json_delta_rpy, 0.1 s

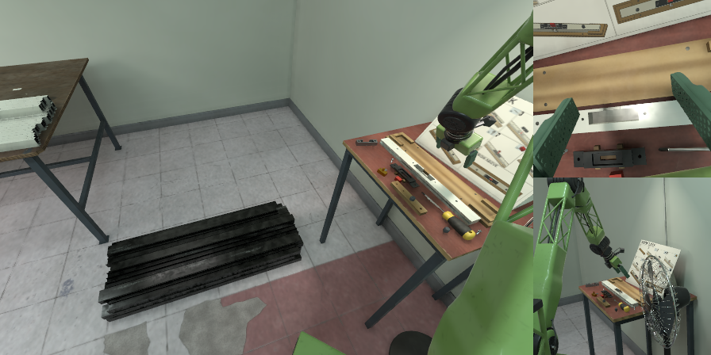R 865 -53 989, 46 -32 -83, -63 -77 -5, 96. Camera 13 231 1519, 63 31 -71, 44 -90 0

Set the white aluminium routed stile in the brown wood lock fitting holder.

{"arm": {"position": {"x": 2.8, "y": 5.5, "z": -6.5}, "rotation": {"roll": 3.8, "pitch": -0.4, "yaw": -8.7}, "grip": 0.53}}
